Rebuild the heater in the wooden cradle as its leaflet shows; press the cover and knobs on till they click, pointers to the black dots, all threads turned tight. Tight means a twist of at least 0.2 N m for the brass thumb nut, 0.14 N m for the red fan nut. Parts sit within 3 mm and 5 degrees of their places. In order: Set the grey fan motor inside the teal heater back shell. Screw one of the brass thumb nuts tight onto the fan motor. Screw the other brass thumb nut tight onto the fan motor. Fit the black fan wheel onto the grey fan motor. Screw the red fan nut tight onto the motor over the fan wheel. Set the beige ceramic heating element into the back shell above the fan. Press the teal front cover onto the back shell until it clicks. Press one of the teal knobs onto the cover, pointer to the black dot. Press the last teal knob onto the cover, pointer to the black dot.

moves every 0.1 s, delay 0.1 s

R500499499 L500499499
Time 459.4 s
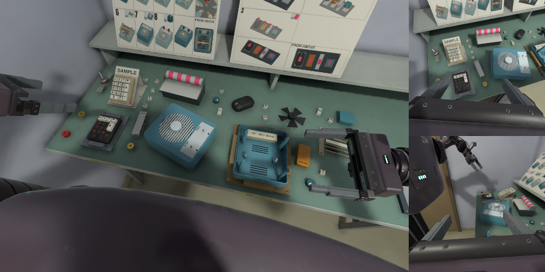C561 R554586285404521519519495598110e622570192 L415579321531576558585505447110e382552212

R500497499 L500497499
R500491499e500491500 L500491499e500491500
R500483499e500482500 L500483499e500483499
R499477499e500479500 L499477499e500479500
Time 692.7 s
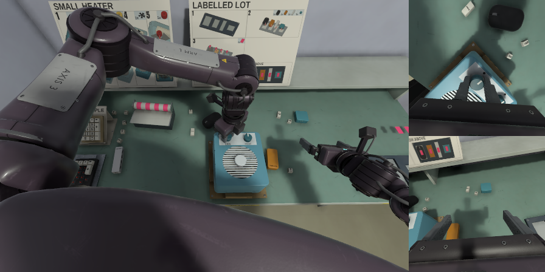C561 R597633320507565576600500491110e611590191 L522647332500600500574500568029e454549324

L496501500
L496501499
L497501498
L499501498
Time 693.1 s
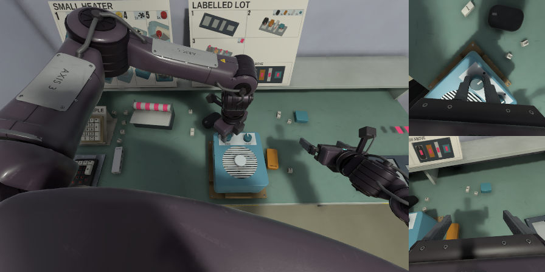C561 R597633320507565576600500491110e611590191 L522646331500600500573500568029e453549324

L500501499
L499501500
L498499500
hold
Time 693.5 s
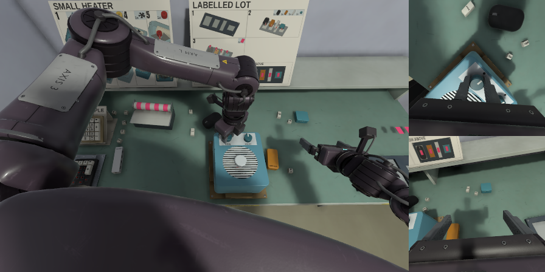C561 R597633320507565576600500491110e611590191 L522647331500600500573500568029e454549324

hold
L498501500
L498502499500500500510
L498502499500500500509
hold
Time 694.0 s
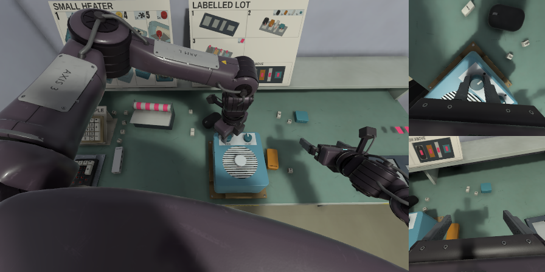C561 R597633320507565576600500491110e611590191 L522648331500600500573500568029e454550324

hold
hold
hold
L500497499
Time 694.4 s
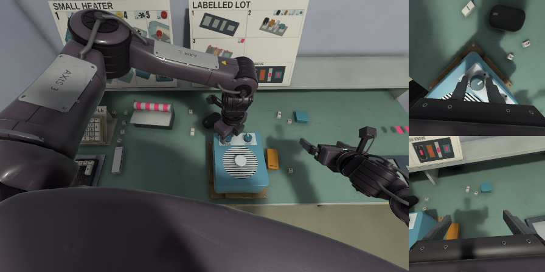C561 R597633320507565576600500491110e611590191 L522648331500600500573500568038e454550324

L500489499e500490501
L499481499e502483499
L499486499e500487500
L499495499
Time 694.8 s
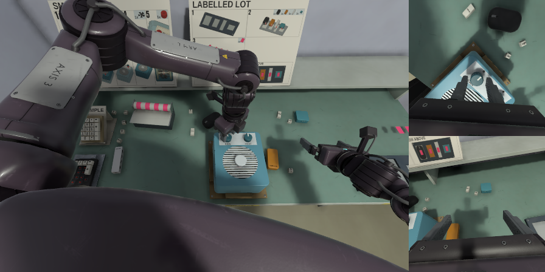C561 R597633320507565576600500491110e611589191 L522642331500600500574500568038e454545324

hold
L499500500500500500474
L499499499
hold
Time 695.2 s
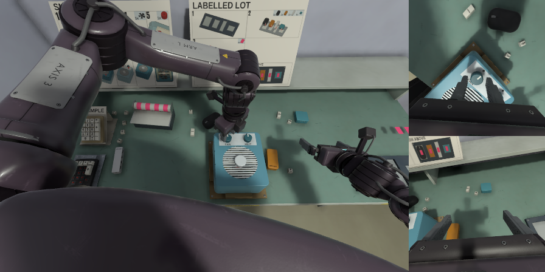C561 R597633320507565576600500491110e611590191 L522643331500600500573500568038e454545324

hold
hold
hold
L499500500
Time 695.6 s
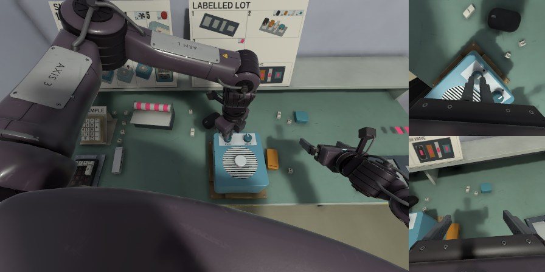C561 R597633320507565576600500491110e611590191 L522643331500600500573500568012e454545324

L499503500
L499506499
L499507499
L499507499
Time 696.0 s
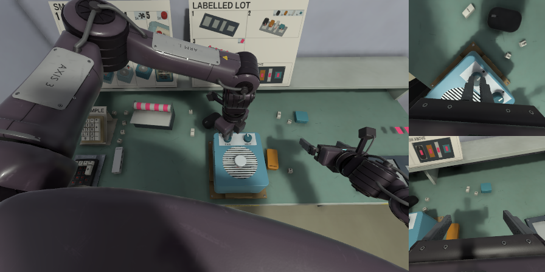C561 R597633320507565576600500491110e611590191 L522644331500600500573500568012e455546324

L498508498
L498511499
L498514499
L498516499
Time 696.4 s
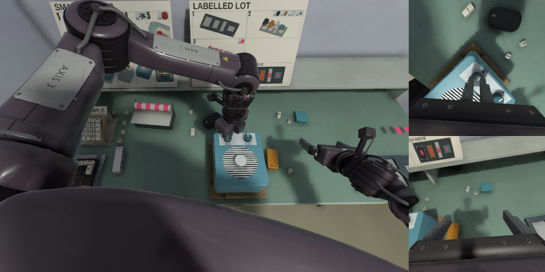C561 R598633320507564576600500491110e611590192 L522645332500600501573500568012e455547325

hold
hold
L498511498
L498505498
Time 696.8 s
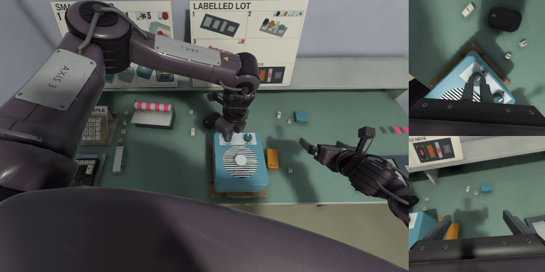C560 R598634321507564576600500491110e611590193 L523645333500600500573500568012e456547325

L498499498
L498494498
L498493498
hold
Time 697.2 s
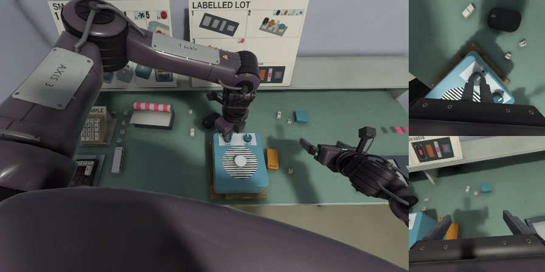C561 R597633320507565576600500491110e611590191 L522643331500600500573500568012e454546323

hold
hold
hold
hold
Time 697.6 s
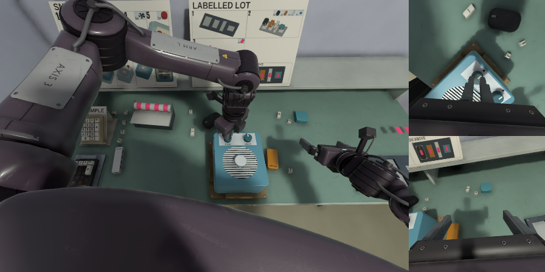C561 R597633320507565576600500491110e611590191 L522643331500600500573500568012e454545324

hold
L499500499
hold
hold
L499500500500500500528
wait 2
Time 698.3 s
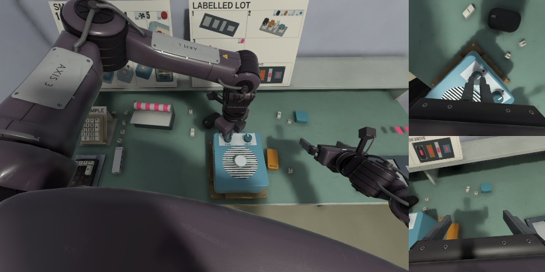C561 R597633320507565576600500491110e611590191 L522643331499600500573500568012e454546324

hold
hold
hold
L498500499
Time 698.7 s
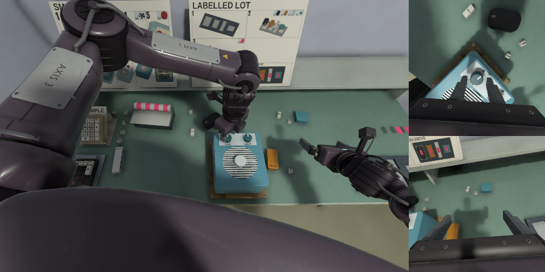C561 R597633320507565576600500491110e611590191 L522643331499600500573500568040e454546324

L498504499
L499508499
L499510499
L499510499
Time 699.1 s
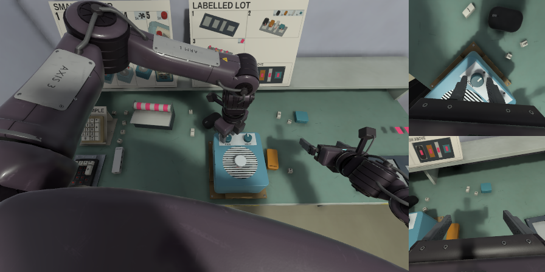C561 R597633320507565576600500491110e611590191 L522646331499600500573500568040e455547324

L499506499
hold
hold
L498499499500500499460
hold
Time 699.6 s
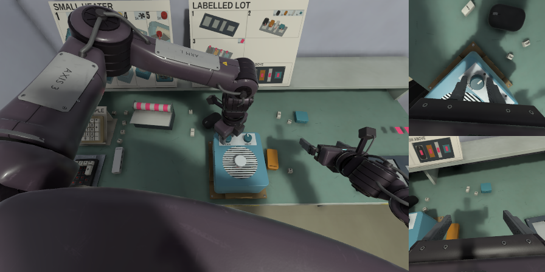C561 R597633320507565576600500491110e611590191 L522648331500600500573500568040e454548324

L499500500500500500500
hold
hold
hold
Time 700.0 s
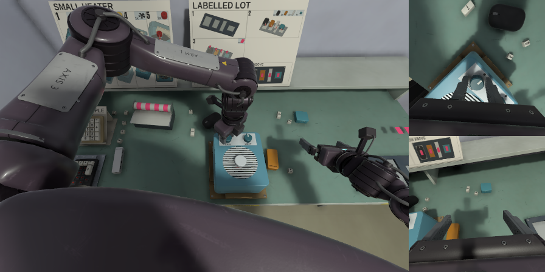C561 R597633320507565576600500491110e611590191 L522648331500600500574500568030e455549324

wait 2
L499498499
L499495499
L499494499
hold
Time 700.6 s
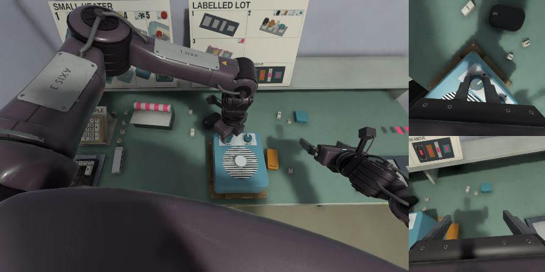C561 R597633320507565576600500491110e611590191 L522648331500600500573500568029e454548324

hold
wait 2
L498499500
L498501500500500500513
L499501500
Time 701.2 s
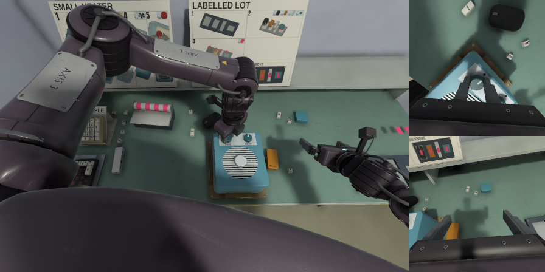C561 R597633320507565576600500491110e611590191 L522648331500600500573500568029e454549324

L499500499
hold
L499497498
L499484499
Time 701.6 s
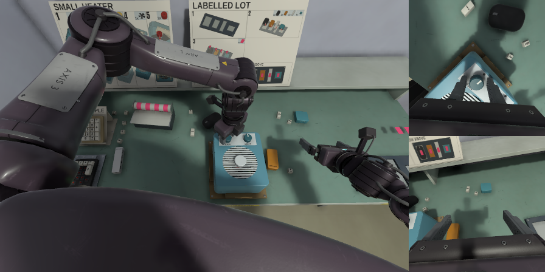C561 R597633320507565576600500491110e611590191 L522648331500600500573500568042e455548324

L498469499e498478499
L499456499e497464497
L499449499e498458494
L499446499e499454490
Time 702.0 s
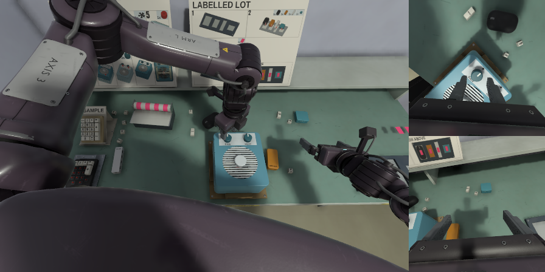C561 R597633320507565576600500491110e611590191 L522636331500600500573500568042e453539323

L498446499e499455487
L498447499e499459485
L499449499e499462483
L499459499e500470485
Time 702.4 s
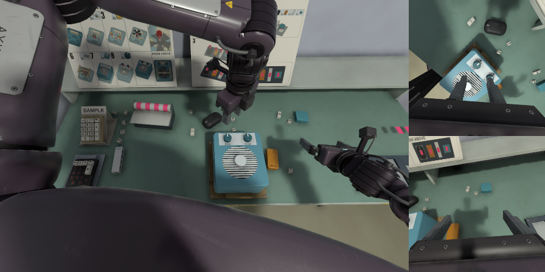C561 R597633320507565576600500491110e611590191 L522612331500600500573500568042e452519318

L499472498e501479488
L499486499
hold
L498499500
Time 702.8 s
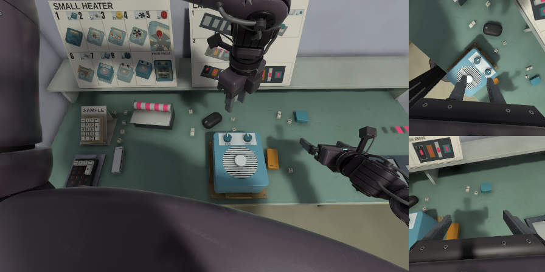C561 R597633320507565576600500491110e611590191 L522599331500600500573500568042e451509313

hold
hold
hold
hold
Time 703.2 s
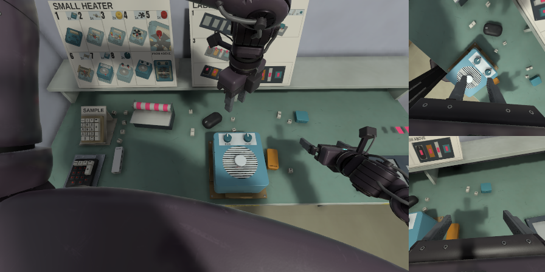C561 R597633320507565576600500491110e611590191 L522599331500600500573500568042e451509313

L499499499
hold
hold
hold
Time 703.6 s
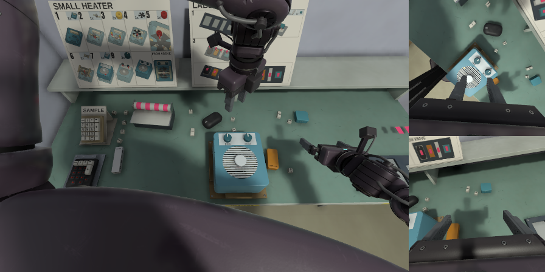C561 R597633320507565576600500491110e611590191 L522599331500600500573500568042e451509313

hold
hold
hold
hold
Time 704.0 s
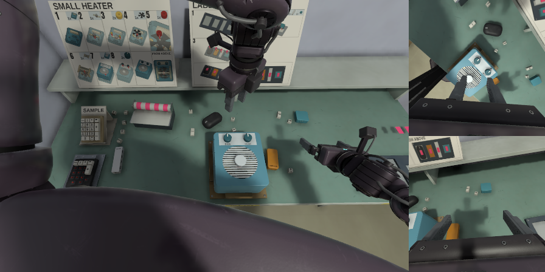C561 R597633320507565576600500491110e611590191 L522599331500600500573500568042e451509313

done
